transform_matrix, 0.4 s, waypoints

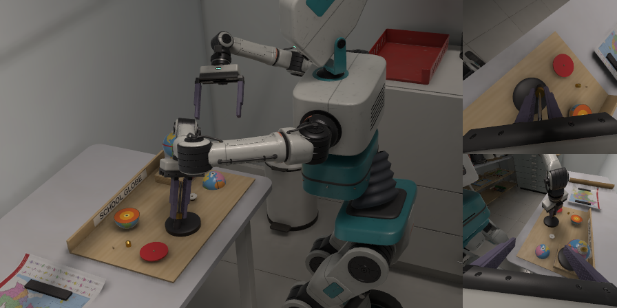R 463 -50 975, -20 73 -65, 98 21 -7, 128. L 457 289 815, 2 40 -92, 61 72 32, 23. Base. Camera -430 1705 2018, 38 -77 -52, -92 -39 -8
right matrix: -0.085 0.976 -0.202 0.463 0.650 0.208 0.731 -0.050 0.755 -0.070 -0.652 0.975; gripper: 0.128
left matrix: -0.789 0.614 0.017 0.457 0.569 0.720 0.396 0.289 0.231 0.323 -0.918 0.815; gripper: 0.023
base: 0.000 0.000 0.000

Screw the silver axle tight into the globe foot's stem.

left matrix: -0.771 0.637 0.015 0.457 0.589 0.703 0.399 0.289 0.244 0.316 -0.917 0.815; gripper: 0.034
